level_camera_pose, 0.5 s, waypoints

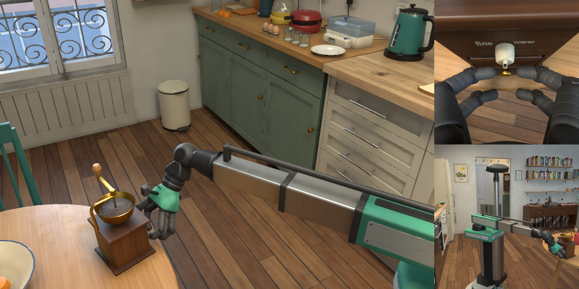R -212 743 754, -47 77 -42, -66 0 75, 26, tips 18 -21 130, 18 21 130, -18 21 130, -18 -20 130. Camera 1500, -1 52 86, 100 2 0
R447686438453577458434500575026t500500500i500500500m500500500r500500500

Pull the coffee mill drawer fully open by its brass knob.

R447686438453577458434500575010t500507500i500491500m500491500r500509500
